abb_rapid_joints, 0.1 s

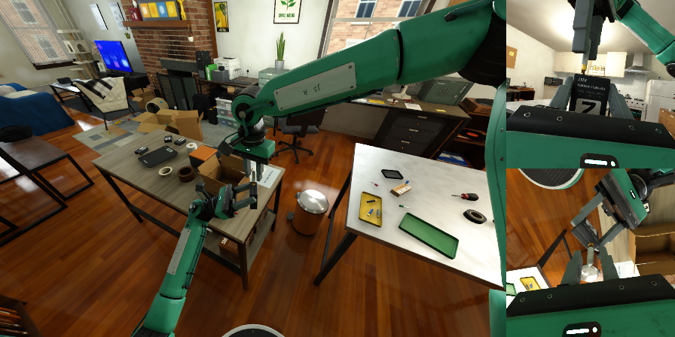R joints 130 12 -121 101 -54 68 -80, 518 -2 366, 0 -3 -100, 49 87 -3, 28. L joints 11 3 -12 103 -60 69 -77, 502 5 305, -2 -86 50, -100 1 -1, 54. Torso joints 659. Base. Head 0 40. Camera 139 1 710, 76 0 -65, 0 -100 0
T_ROB_R: MoveAbsJ [129.6,11.5,-121.2,100.9,-53.5,67.9,-79.9], vmax, fine, tool0;
T_ROB_R: g_MoveTo 27.9;
T_ROB_L: MoveAbsJ [10.5,2.6,-12.2,102.7,-59.9,68.8,-76.5], vmax, fine, tool0;
T_ROB_L: g_MoveTo 54.1;
Set_torso [659.2];
Set_base [0.0,0.0,0.0];
Set_head [-0.1,40.0];

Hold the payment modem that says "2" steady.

T_ROB_R: MoveAbsJ [126.0,13.4,-116.7,100.9,-57.8,71.6,-105.7], vmax, fine, tool0;
T_ROB_L: g_MoveTo 44.2;
Set_head [0.1,40.0];
